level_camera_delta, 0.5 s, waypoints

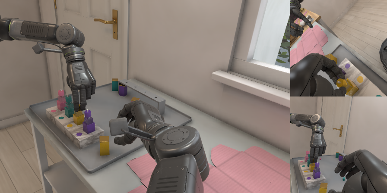R -40 313 461, -54 70 47, 10 -50 86, 36, tips 15 21 124, 21 72 125, 4 72 125, -12 73 122, -28 75 109. L -195 374 671, -1 100 0, -46 -1 89, 11, tips 15 -35 123, 24 -62 124, 6 -59 125, -10 -42 56, -22 -41 51. Base. Camera 472, 2 44 90, 100 -5 0

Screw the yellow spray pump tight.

R501501500500500500501t500500500i500500500m500500500r500500500l500500500 L501500499499556499503t500501500i500498500m500498500r500500500l500500500 B500500500
